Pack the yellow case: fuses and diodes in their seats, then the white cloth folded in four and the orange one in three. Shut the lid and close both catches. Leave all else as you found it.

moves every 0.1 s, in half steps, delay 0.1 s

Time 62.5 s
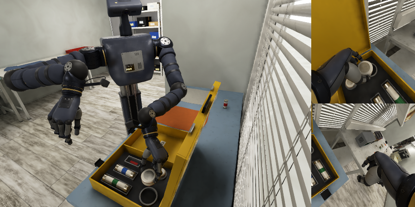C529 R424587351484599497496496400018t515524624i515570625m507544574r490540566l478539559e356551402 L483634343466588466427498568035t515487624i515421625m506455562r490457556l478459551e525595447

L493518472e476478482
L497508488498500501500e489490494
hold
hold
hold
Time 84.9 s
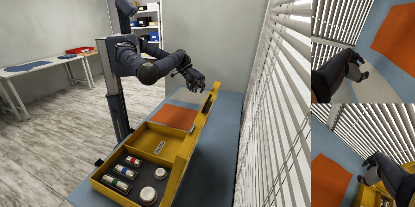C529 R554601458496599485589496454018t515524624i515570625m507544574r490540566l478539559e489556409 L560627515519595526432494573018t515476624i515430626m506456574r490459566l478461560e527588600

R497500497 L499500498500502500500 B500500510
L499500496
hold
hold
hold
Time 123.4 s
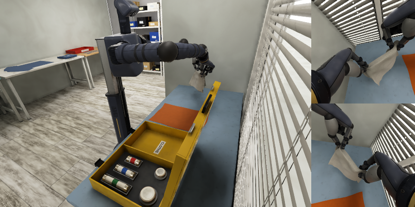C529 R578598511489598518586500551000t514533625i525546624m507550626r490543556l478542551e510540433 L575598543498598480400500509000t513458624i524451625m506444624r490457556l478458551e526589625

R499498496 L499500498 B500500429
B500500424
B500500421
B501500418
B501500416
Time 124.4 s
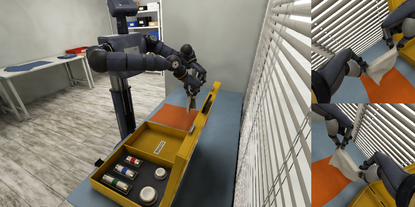C529 R538598437501598521600500495000t514533625i526546624m507550626r490543556l478542551e440540410 L554598465487598485422500563000t512458624i524452625m506444624r490457556l478458551e559589561

B500500423
B500500427
B500500431
B500500437
B500500443
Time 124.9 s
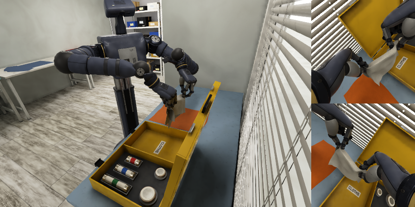C529 R506598413506598520595500468000t513534625i526546624m507550626r490543556l478542551e404540414 L529598436484598489442500582000t512457624i524452625m506444624r490457556l478458551e560589526

B500500449
B500500456
R503500501 L503498503 B501500464
B501500472
B500500479
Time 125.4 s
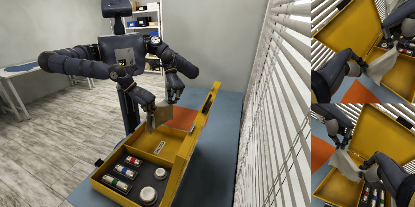C529 R485598403510598518588500453000t513534625i526546624m507550626r490543556l478542551e382540421 L511597422482598492456500590000t512457624i524452625m506444624r490457556l478458551e556589504

B499500488
R501498502 L503500503
hold
hold
hold
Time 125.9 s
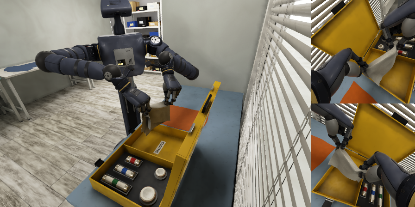C529 R481598402510598518587500450000t513534625i526546624m507550626r490543556l478542551e378540424 L507598420482598492459500591000t512457624i524452625m506444624r490457556l478458551e554589499

hold
hold
hold
hold
hold
R500500500 L500500500
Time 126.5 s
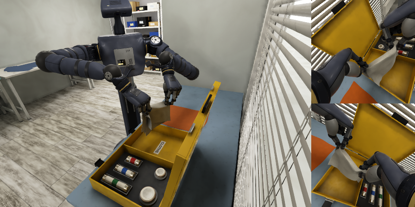C529 R481598402510598518587500450000t513534625i526546624m507550626r490543556l478542551e378540424 L507598420482598492459500591000t512457624i524452625m506444624r490457556l478458551e554589499

hold
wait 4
R498500501500504500500 L500500496500504500500
R496500501500510500500 L499500492500510500500
R496500501500518500500 L498500484500518500500
R494500502500524500500 L497502475500526500500
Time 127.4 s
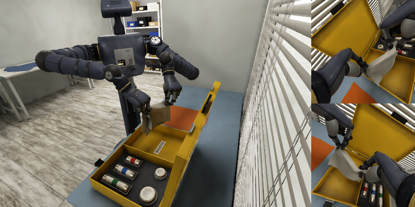C529 R481598402511598518585500447000t513534625i525546624m507550626r490543556l478542551e378539424 L507598419482598493462500593000t512457624i524452625m506444624r490457556l478458551e554589499

R493500503500532500500m498484491 L496502467500532500500
R493502503500536500500 L496502463500536500500
R493502505500538500500t506532487 L495500461498540501500
R493502505500540500500 L494502462498540501500
R493502505500540500500 L494502462498538501500
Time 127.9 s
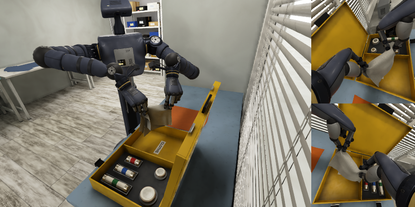C529 R479599402515598514566500425000t512534625i525545624m506550626r490543556l478542551e377534425 L506598411480598499491499600000t512457623i524452625m506444624r490457556l478458551e554586496

R493502505500538500500 L495502461500538500500
R493502503500538500500 L495502461500540500500
R493502503500540500500 L495502461498540501500
R493502505500540500500 L494502462498538501500
R493502505500538500500 L494502462500538500500
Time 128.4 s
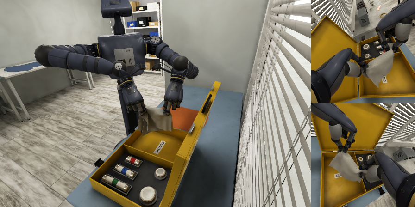C529 R477599403520598507535500406000t512534625i525545624m506550626r490543556l478542551e380533424 L505599400481598506528500596000t512457623i524452625m506444624r490457556l478458551e550583488

R493504505500538500500 L494504462500538500500
R493510503501536502500 L494508462498536501500
R491522499501530502500 L493520466497528499500
R491536495500522500500 L495536472499520498500
R491552488500512500500e514524497 L495554476499512498500
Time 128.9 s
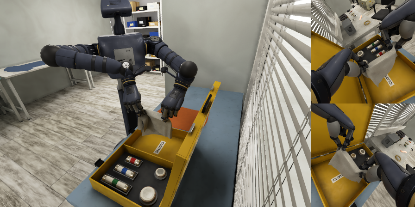C529 R476601403521598501502500400000t512535625i525546624m506550626r490543556l478542551e386534424 L503601390483598511557500582000t511457623i524452625m506443624r490457556l478458551e541577478

R490566487e509532496 L493566481
R493574494e509538496 L496572491500502500500
R500574506500500500500 L503572503
R511572523 L513572523
R520570539 L524570540499498498500
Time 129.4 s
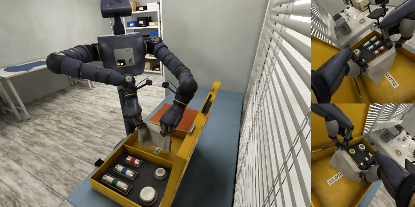C529 R474618401521598500496500400000t512535625i526546624m506550626r490543556l478542551e389543423 L502618387484598513562499579000t511457623i524452625m506443624r490457556l478458551e535582476

R524570551503498501500 L531568550501498497500
R526570556 L530568555
R527570558 L530568555502500499500
R527570558504500499500 L530568555502500499500
R526566554 L529564553501500497500
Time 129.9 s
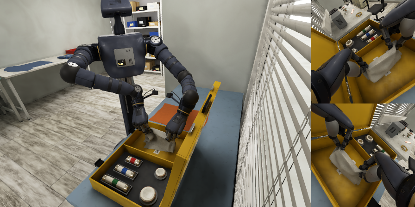C529 R481637414521598501497501400000t512535625i526546624m506550626r490543556l478542551e400556424 L508637399486598514561498579000t511457623i524452625m506443624r490457556l478458551e541593488

R524558551t506531487 L526556550501500497500t507475488e525520546
R521546541t505523491i496495497m499492494r500499502l500499501 L523544542t506484493i498506497m500505497r500501502l500501501
R516536535t503505497i498509501m500506498r500498506l501499503 L520534533t504502499i500492500m500496500r500501503l500501503
R509524522t503493500i499518501m500516500l501498507 L513522521t504515501i500486500m500490501r500502508l501503506
R505514513t502489501i500516501m500516500l500499505 L505514513t504518502i500481501m500490502r500501505l501502507
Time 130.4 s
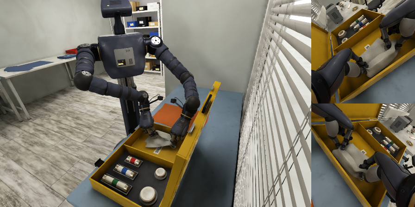C529 R487651425521598502496503400000t513536624i525550625m506553625r490541558l478541552e409567428 L515651411487598514561497579000t512457623i524451625m506442624r490458558l478459552e546599500

R502504506t501489501i499514499m500512500r500500502 L503504507t502519501i499482499
R501494504t500495500i499506500m500504500r500500502l500500502 L501496504t501513500i498486499m500498500r500500502
R501478502t500499500r500500502 L501480504t501510500
R501462502r500500502 L503462507i500499501r500500502l500500501
R501444504i500499500m500499500r500500502l500500501 L505442507t500496500i501500501m500502499r500501502
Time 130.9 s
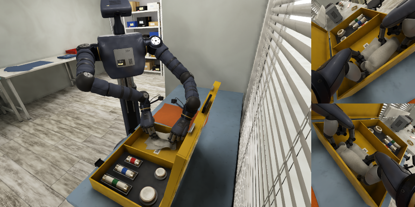C529 R487651427521598502496503400027t515526624i523568625m506568625r490541564l478540558e410567428 L515651412487598515562496579030t515474623i522427624m506433625r490459564l479461559e547599501

R501432504501498502500t500496500i500503500m500504500r500500502 L506432509500498500500t500491499i501503500m500504499r500501500l500500499
R500434500501496504500t500491500i500509500m500509500 L508432510499492498500t500495500i500501500m500501500
R496444495500494504500l501499501 L513442510499486496500t500506501i500497501m500493501r500500501l501500500
R493460492498492507500 L523458515496478495500t499514501i500495501m500488501
R490472491497488510500 L530470522495472493500
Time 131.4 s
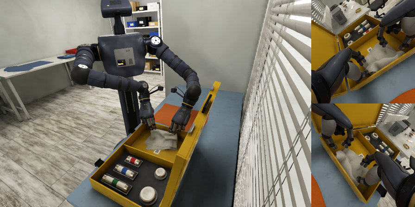C529 R487635427519598503499503400042t515519625i523575626m506575625r490540566l478539559e408557426 L517635415488598513557496582026t516471624i523428625m506433625r490460565l479461559e553594504

R487478490496486512500 L534480527494468490500m500495500
R487482488497484514500 L536482527494464490500
R487484488497484514500 L536484527494464490500
R486486486496484512500 L536484525494464490500
R489486487498486512500 L533486524494466490500
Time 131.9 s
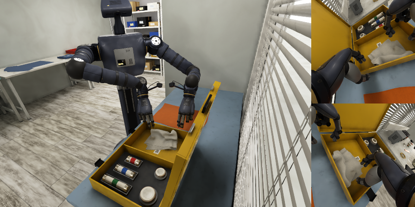C529 R484629424508600502512501401045t515517624i523577626m506577625r490540566l479539560e406549425 L527629421494600505530497595044t515483624i523424626m506423625r490460566l479461560e560592517

R490488491497488510500 L530488521494472491500
R493490494498492507500 L521492515498480494500
R496496495500496504500 L513496510499488496500
R499498496499498503500
L500498500
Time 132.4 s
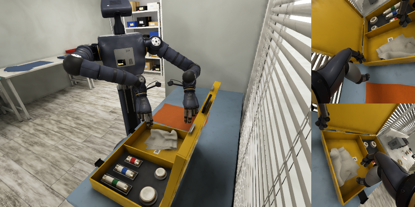C529 R481627422500600500521500402045t515517624i523577626m506577625r490540566l479539560e405545425 L534626426500600500507500600044t515483624i523424626m506423625r490460566l479461560e563591524

hold
L500500500
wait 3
L499500503
hold
hold
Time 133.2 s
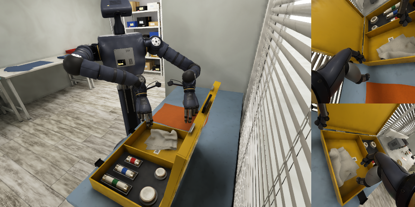C529 R481626422500600500521500402045t515517624i523577626m506577625r490540566l479539560e405545425 L534626426500600500507500600044t515483624i523424626m506423625r490460566l479461560e563591524

hold
R505512496500496500500t500507500i500491500m500491500
R511528489500490500500i500488500m500489500
R521550483500484500500t500506500i500494500m500495500
R527564476499480498500t500505500i500496500m500496500
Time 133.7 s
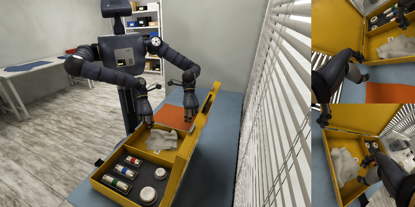C529 R483630420500600500526500403030t515523625i524568626m506568625r490540566l479539560e406547425 L534626426500600500507500600044t515483624i523424626m506423625r490460566l479461560e563591524

R529570476497480499500t500504500
R526570479497482499500t500502499i500497499m500498499
R519564488499488498500t500509497i500494498m500495498r500500498l500501498
R509554496499494498500t500501500i501500500m500499500r500499500l500501500
R504542499i500502501m500501501r500500501
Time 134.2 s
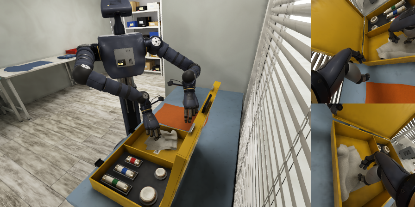C529 R489648415500600499540499408017t515531623i524562624m506563624r490540565l479539559e410558427 L534626426500600500507500600044t515483624i523424626m506423625r490460566l479461560e563591524

R502532499i500503501r500500501l500500501
R500522500
R500514500
hold
hold
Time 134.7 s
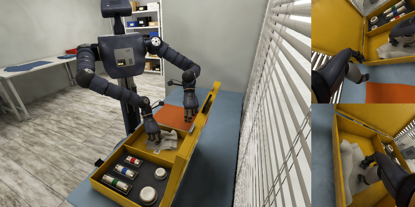C529 R490654415501600498540498408022t515528624i524565625m506565625r490540566l479539560e412563428 L534626426500600500507500600044t515483624i523424626m506423625r490460566l479461560e563591524

Rt500501500
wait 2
R498506501i500501500
Rm501501500
R497506497
R495506493m501501501
R490506487500504500500t500501500m500501501
R488506481500506500500
R486506475501506502500t500501500
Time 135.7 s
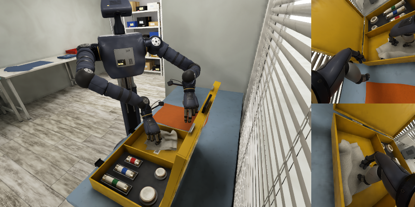C529 R489654414501600498539498408022t515528624i524565625m507565625r490540566l479539560e411563428 L534626426500600500507500600044t515483624i523424626m506423625r490460566l479461560e563591524

R483506474501506502500m500502501
R483506474500506500500
R483506474500506500500
R483508474500506500500t499501500
R484506476
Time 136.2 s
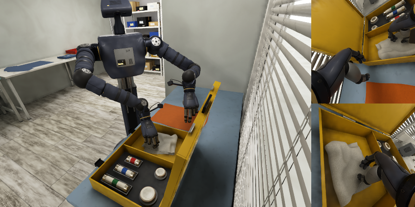C529 R486654408501600498535498406022t516529624i524565625m507565625r490540566l479539560e409563427 L534626426500600500507500600044t515483624i523424626m506423625r490460566l479461560e563591524

R489506483501504502500m499502501
R490508487t499500500
Ri500501501
Rm500502501
hold
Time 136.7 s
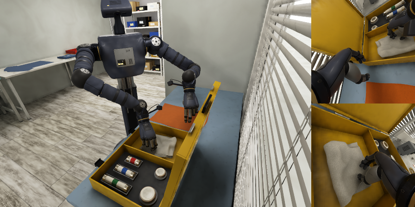C529 R484654404500600498532498405022t515529624i524565625m506565625r490540566l479539560e407562427 L534626426500600500507500600044t515483624i523424626m506423625r490460566l479461560e563591524

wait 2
R497498499t499500500
R497494499m501502501
R496482501
R496466506500502500500t500496500i500503499m500503499
R493450516500506500500t501488500i500511499m500510499
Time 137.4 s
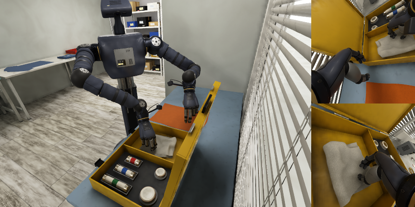C529 R484652404500600499532499405023t514529624i524566626m507567626r490540566l479539560e407561426 L534627426500600500507500600044t515483624i523424626m506423625r490460566l479461560e563591524

R489440528502508499500
R481434540502510499500
R478432547503512501500
R479436549501512502500
R481444544501512502500
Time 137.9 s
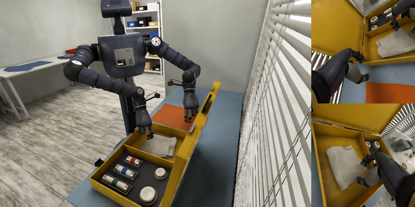C529 R480637413501600500525499403045t515517624i524577625m507577625r490540566l479539560e402551424 L534626426500600500507500600044t515483624i523424626m506423625r490460566l479461560e563591524

R487460533503508501500
R492476518503506501500
R497490508
hold
hold
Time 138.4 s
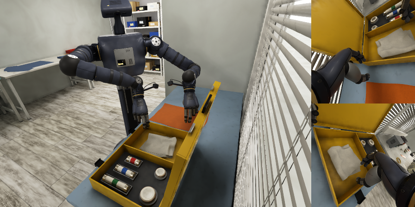C529 R477627420500600500518500402045t515517624i524577625m507577625r490540566l479539560e401546424 L534626426500600500507500600044t515483624i523424626m506423625r490460566l479461560e563591524

hold
B500500504
B498500515
B497500532
L503498503500498500500 B495500548
R504498505 B494500560
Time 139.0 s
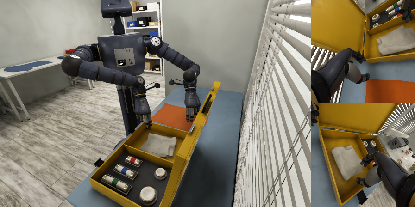C529 R481627422500600501522501402045t515517624i524577625m507577625r490540566l479539560e406546423 L538626431500600500503500600044t515483624i523424626m506423625r490460566l479461560e564591530

L504500505 B493500567
B493500571
R500500500 B493500570
R500500500500498500500 B494500565
B495500556
